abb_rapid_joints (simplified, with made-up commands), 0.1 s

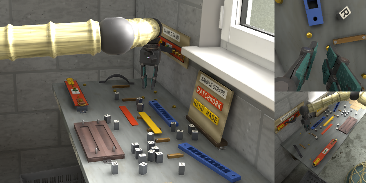R joints 95 21 79 77 -83 -82 -1, 871 -11 68, 0 0 -100, -82 57 1, 22. Torso joints 491. Camera 88 -1552 612, 41 86 -32, 91 -42 4
MoveAbsJ [95.3,21.5,79.2,76.9,-82.9,-82.4,-0.9], v10, fine, tool0;
g_MoveTo 21.7;
Set_torso [491.0];

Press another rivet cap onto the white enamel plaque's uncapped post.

MoveAbsJ [94.3,20.6,79.0,71.9,-82.9,-82.1,-2.0], v300, fine, tool0;
